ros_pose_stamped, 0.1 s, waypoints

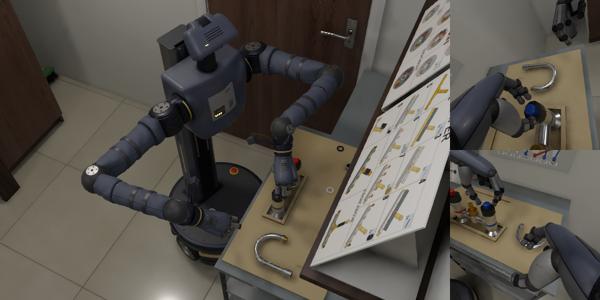R 459 -311 141, -20 46 -86, 91 42 1, 54, tips 15 12 124, 24 81 125, 7 81 125, -10 40 66, -22 39 59. L 508 -111 151, -1 -5 -100, -78 63 -2, 31, tips 15 -24 124, 24 -70 125, 6 -70 126, -10 -41 58, -22 -40 52. Base. Camera 1143 -833 1556, -49 40 -77, 69 73 -7
right_pose: {position: {x: 0.4590, y: -0.3109, z: 0.1407}, orientation: {x: -0.520, y: -0.814, z: -0.144, w: 0.216}}
right_gripper: {position: 0.0542}
right_thumb: {thumb_x: 0.0153, thumb_y: 0.0118, thumb_z: 0.1242}
right_index: {index_x: 0.0238, index_y: 0.0807, index_z: 0.1252}
right_middle: {middle_x: 0.0066, middle_y: 0.0813, middle_z: 0.1249}
right_ring: {ring_x: -0.0097, ring_y: 0.0403, ring_z: 0.0662}
right_little: {little_x: -0.0216, little_y: 0.0392, little_z: 0.0590}
left_pose: {position: {x: 0.5081, y: -0.1109, z: 0.1509}, orientation: {x: 0.431, y: -0.902, z: 0.019, w: 0.017}}
left_gripper: {position: 0.0307}
left_thumb: {thumb_x: 0.0148, thumb_y: -0.0240, thumb_z: 0.1242}
left_index: {index_x: 0.0243, index_y: -0.0696, index_z: 0.1254}
left_middle: {middle_x: 0.0060, middle_y: -0.0697, middle_z: 0.1255}
left_ring: {ring_x: -0.0099, ring_y: -0.0407, ring_z: 0.0580}
left_little: {little_x: -0.0219, little_y: -0.0401, little_z: 0.0524}
base: {forward: 0.0000, left: 0.0000, turn_left: 0.000}

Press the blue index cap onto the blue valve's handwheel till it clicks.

right_pose: {position: {x: 0.4593, y: -0.3106, z: 0.1410}, orientation: {x: -0.520, y: -0.814, z: -0.144, w: 0.216}}
right_gripper: {position: 0.0545}
right_thumb: {thumb_x: 0.0154, thumb_y: 0.0119, thumb_z: 0.1242}
right_index: {index_x: 0.0237, index_y: 0.0807, index_z: 0.1252}
right_ring: {ring_x: -0.0098, ring_y: 0.0404, ring_z: 0.0657}
right_little: {little_x: -0.0212, little_y: 0.0393, little_z: 0.0581}
left_pose: {position: {x: 0.5208, y: -0.1225, z: 0.1591}, orientation: {x: 0.425, y: -0.905, z: 0.018, w: 0.017}}
left_gripper: {position: 0.0323}
left_thumb: {thumb_x: 0.0149, thumb_y: -0.0227, thumb_z: 0.1243}
left_index: {index_x: 0.0243, index_y: -0.0705, index_z: 0.1255}
left_middle: {middle_x: 0.0060, middle_y: -0.0708, middle_z: 0.1256}
left_ring: {ring_x: -0.0103, ring_y: -0.0406, ring_z: 0.0616}
left_little: {little_x: -0.0212, little_y: -0.0389, little_z: 0.0576}
base: {forward: 0.0008, left: 0.0000, turn_left: -0.001}
